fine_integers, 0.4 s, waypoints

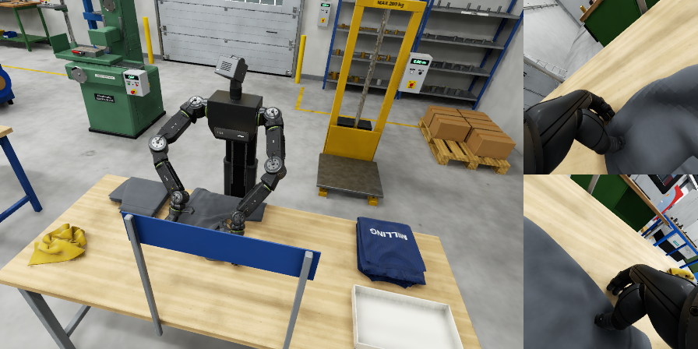R 586 -165 14, -5 3 -100, 92 -38 -6, 42, tips 13 12 104, 18 66 105, 3 67 105, -11 67 103, -23 68 92. L 644 170 14, -5 -2 -100, -96 -27 6, 37, tips 13 -16 104, 18 -65 105, 3 -67 105, -11 -65 103, -23 -66 92. Base. Camera 1512 402 1155, -80 -12 -58, -20 98 7
58639,-16498,1355,-25617,-17244,440,4183,1260,1227,10450,1776,6643,10514,321,6697,10502,-1093,6679,10256,-2301,6840,9159,64354,16954,1360,24681,-18671,-501,3687,1295,-1649,10440,1765,-6495,10525,318,-6696,10514,-1055,-6466,10262,-2300,-6643,9211,0,0,0

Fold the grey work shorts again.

58575,-16425,1096,-25605,-17237,468,1313,1385,3460,9984,1768,5462,10367,319,6050,10446,-1091,6043,10262,-2304,6327,9170,64289,16973,1004,24679,-18673,-506,3612,1295,-1453,10412,1764,-6433,10529,320,-6321,10509,-1054,-6409,10201,-2298,-6611,9211,-11,0,0
